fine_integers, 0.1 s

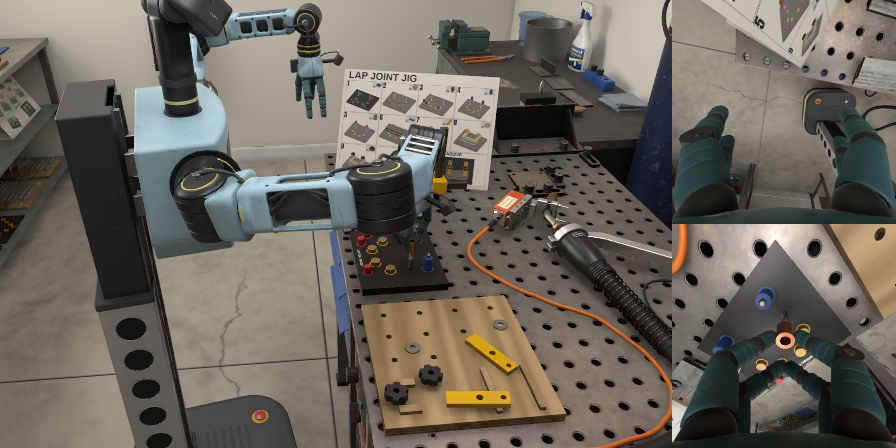R 462 -101 94, -7 11 -99, -82 -57 0, 15, tips 18 -14 131, 19 17 131, -19 7 127, -19 -6 127. L 387 418 207, 0 0 -100, 0 -100 0, 112, tips 19 66 131, 19 -66 131, -19 -66 131, -19 66 131. Base. Camera 47 -1071 777, 22 82 -53, 96 -27 -1
46151,-10074,9403,-27256,14246,1786,1477,1848,-1397,13052,1857,1700,13055,-1857,674,12738,-1857,-585,12742,38732,41800,20702,31398,0,-34,11170,1855,6607,13105,1857,-6614,13101,-1857,-6614,13101,-1857,6609,13103,0,0,0

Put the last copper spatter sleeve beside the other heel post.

46134,-10058,7859,-27257,14247,1763,42,1848,-444,12663,1857,218,12466,-1857,199,12538,-1857,-113,12540,38731,41778,20711,31407,1,-15,11170,1856,6607,13106,1857,-6614,13101,-1857,-6614,13101,-1857,6609,13103,-11,-2,-1
